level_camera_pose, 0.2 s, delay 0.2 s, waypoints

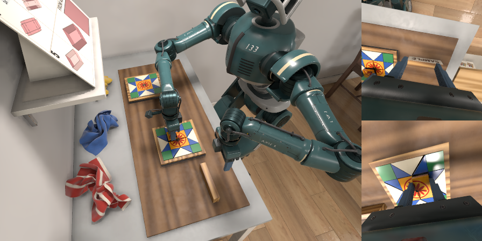R -46 780 573, 0 100 0, -28 0 96, 40. L 147 696 401, 0 100 0, 21 0 -98, 70. Base. Camera 842, -1 77 64, 100 1 0
R489695393500600500472500596040 L537674350500600500521500402070 B500500500

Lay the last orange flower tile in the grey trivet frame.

R488698393500600500471500596030 B499500500
